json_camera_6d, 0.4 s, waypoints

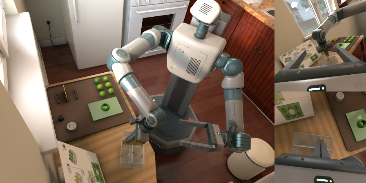R -50 256 1056, -51 55 66, 2 -76 65, 2. L 203 182 906, -99 -15 8, 15 -51 85, 128. Base. Camera 1041, 11 -65 -75
{"right": {"position": [-0.050, 0.256, 1.056], "rotation": [-0.859, -0.344, -0.379, 0.020, -0.762, 0.647], "gripper": 0.002}, "left": {"position": [0.203, 0.182, 0.906], "rotation": [0.083, -0.845, -0.528, 0.147, -0.514, 0.845], "gripper": 0.128}, "base": [0.000, 0.000, 0.000]}

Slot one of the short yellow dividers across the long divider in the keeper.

{"right": {"position": [-0.052, 0.265, 1.066], "rotation": [-0.859, -0.344, -0.379, 0.020, -0.763, 0.647], "gripper": 0.000}, "left": {"position": [0.203, 0.182, 0.906], "rotation": [0.081, -0.846, -0.527, 0.147, -0.513, 0.846], "gripper": 0.128}, "base": [0.000, 0.000, 0.000]}
